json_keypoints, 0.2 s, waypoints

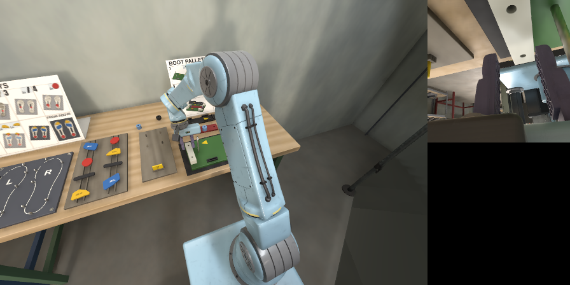R 497 118 929, -35 0 -94, -8 -100 3, 31. Camera 15 157 1448, 65 -23 -73, -34 -94 0
{"arm": {"points": [539.1, 117.5, 1041.1, 499.3, 143.1, 927.9, 495.2, 92.4, 929.3]}}

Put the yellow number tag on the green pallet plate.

{"arm": {"points": [522.0, 141.1, 1066.4, 495.7, 163.8, 949.1, 479.1, 119.3, 954.0]}}
